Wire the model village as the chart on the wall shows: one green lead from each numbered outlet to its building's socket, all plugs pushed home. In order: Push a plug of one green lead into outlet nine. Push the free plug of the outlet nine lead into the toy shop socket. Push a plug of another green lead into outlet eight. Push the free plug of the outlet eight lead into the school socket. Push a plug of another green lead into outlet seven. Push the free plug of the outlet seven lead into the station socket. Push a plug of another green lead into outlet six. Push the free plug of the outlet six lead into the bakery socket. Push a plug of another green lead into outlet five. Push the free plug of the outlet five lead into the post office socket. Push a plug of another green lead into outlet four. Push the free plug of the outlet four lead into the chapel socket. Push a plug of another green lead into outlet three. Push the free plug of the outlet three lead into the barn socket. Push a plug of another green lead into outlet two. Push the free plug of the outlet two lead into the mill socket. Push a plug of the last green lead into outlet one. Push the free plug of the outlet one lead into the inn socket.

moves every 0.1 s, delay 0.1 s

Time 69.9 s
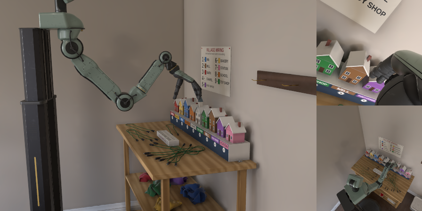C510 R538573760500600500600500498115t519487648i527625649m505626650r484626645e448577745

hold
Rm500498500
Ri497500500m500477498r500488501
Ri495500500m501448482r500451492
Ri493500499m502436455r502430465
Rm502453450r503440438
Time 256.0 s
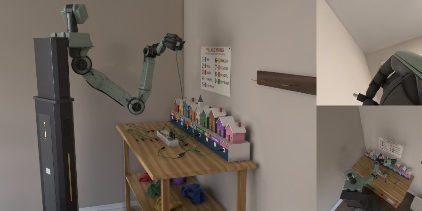C510 R529503751587525458485433428000t524542629i527565632m508555576r486552568e458595790

R479549550487491517500t503519490i502482488
R481551548486490518500t503520489
R482552548484490519500
R482553547482490519500
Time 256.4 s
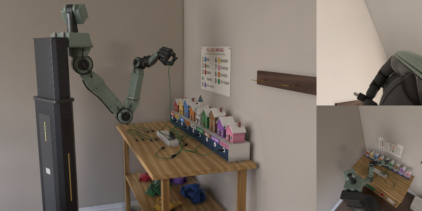C510 R520526773584540463514418444000t524542629i525565631m508555576r486552568e437610796

R482556543481490520500
R483560538480491521500
R481563535477491522500
R480564533475490523500
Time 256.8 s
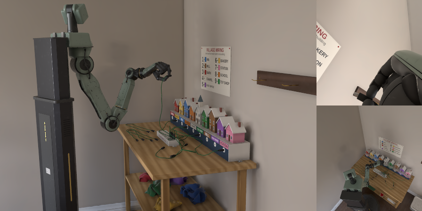C510 R512552791575552459546415476000t524542629i525565631m508555576r486552568e414621793

R481565532473490523500
R484567532472489522500
R490569532470489522500
R496571532469490522500
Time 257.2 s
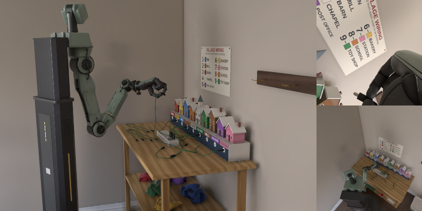C510 R505581804563555445573434519000t524542629i525565631m508555576r486552568e397626785

R503572529470492522500
R510572525472494521500
R515572518476496519500
R518569508481499517500
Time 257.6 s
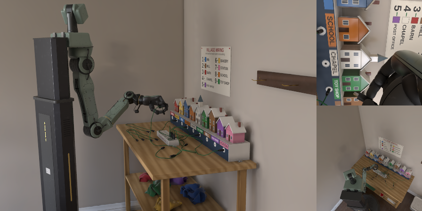C510 R508613814553546428585474546000t524542629i525565631m508555576r486552568e396626785

R519554492488503513500
R517537481494506509500
R512520481497505505500
R507510487499503503500
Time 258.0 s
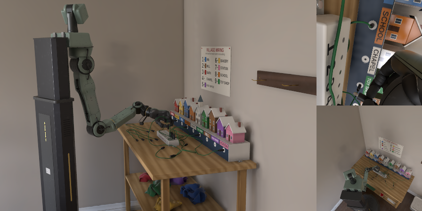C510 R515631808541542419590494542000t524542629i525565631m508555576r486552568e400625787

R503504494
Rt502516491i503485490r500500499
Rt501512494i502489493m500500498
Rt501509495i502491495m500500499
